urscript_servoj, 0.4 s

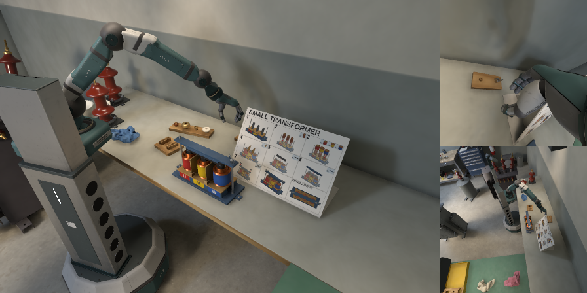R joints 65 37 90 16 0, 352 -582 176, 0 0 -100, 43 -90 0, 40, tips 15 20 124, 21 74 125, 5 75 125. Torso joints 598. Base. Camera -732 -926 814, 77 28 -57, 32 -95 -4
servoj([1.1297, 0.6454, 1.5778, 0.2770, -0.0040])
rq_move(149)
set_thumb([0.015, 0.020, 0.124])
set_index([0.021, 0.074, 0.125])
set_middle([0.005, 0.075, 0.125])
set_torso([0.598])
set_base([0.000, 0.000, 0.0000])

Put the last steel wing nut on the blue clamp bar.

servoj([1.0965, 0.9775, 1.1371, 0.3791, 0.0043])
rq_move(150)
set_base([0.000, 0.000, -0.0001])
